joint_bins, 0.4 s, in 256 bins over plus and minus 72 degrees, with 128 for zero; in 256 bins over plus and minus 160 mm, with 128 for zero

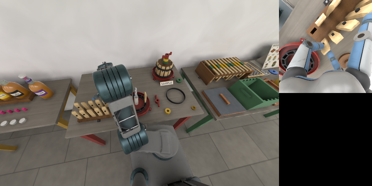R joints -74 60 16 113 -10 49 23, 445 287 142, 0 12 -99, 100 -3 -1, 20, tips 0 -19 157, 124 0 138, 0 20 158, -124 0 138. Torso joints 579. Base. Head -12 54. Camera 12 148 761, 58 -12 -81, -21 -98 0

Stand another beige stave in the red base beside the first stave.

128 128 129 129 128 126 127 0 128 132 128 128 128 128 128 124 128 128 128 128 128 128 128 128 128 128
